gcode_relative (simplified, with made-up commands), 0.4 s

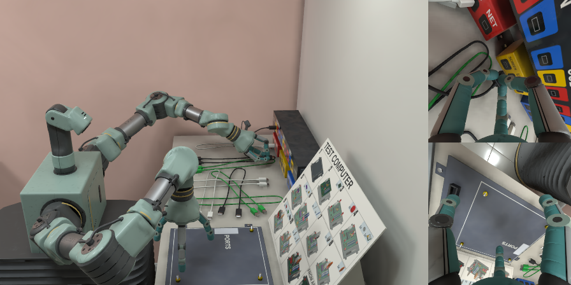R 388 -271 83, 0 0 -100, 0 100 0, 142, tips 0 -82 147, 71 41 147, -71 41 147. L 684 338 42, 80 5 -60, 60 4 80, 7, tips 0 6 140, 14 -3 143, -15 -3 144. Base. Camera 446 -1233 805, 2 91 -41, 100 -2 0

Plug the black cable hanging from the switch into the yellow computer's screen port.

T1 G91 G1 X0.0 Y-0.3 Z-0.1
T2 G91 G1 X11.0 Y1.1 Z-8.7 A0.0 B0.0 C0.0 S0.0
T2 M100 (middle) 0.6 -0.3 -0.9
